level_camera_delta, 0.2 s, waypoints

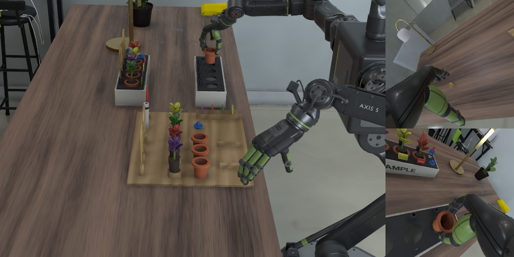R 98 872 2215, 0 100 1, -72 0 70, 49, tips 16 14 124, 24 78 125, 6 77 125, -10 43 56, -22 42 51. L 192 749 1145, 0 100 0, 96 0 28, 96, tips 15 12 123, 21 -106 124, 4 -106 125, -13 -107 122, -28 -104 102. Base. Camera 1008, 1 49 87, 100 -3 0

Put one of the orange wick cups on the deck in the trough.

R498509501499501501486t501515498i499491499m500493498r500500500l500500500 L500500500500500500500 B500500500
